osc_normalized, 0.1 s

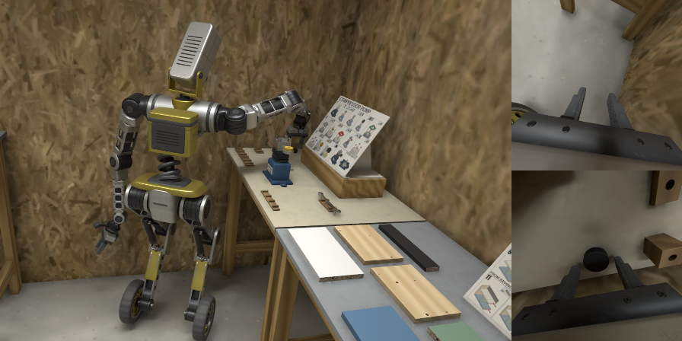R 568 -447 832, 19 9 -98, -45 90 0, 64. L 19 411 309, -23 46 -86, 83 56 8, 40. Base. Camera -1446 -553 1448, 92 14 -36, 19 -98 11

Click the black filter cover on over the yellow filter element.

[0.001, -0.003, -0.024, 0.000, 0.000, 0.000, -0.16, 0.000, 0.000, 0.000, 0.000, 0.000, 0.000, 0.28, 0.000, 0.000, 0.000]
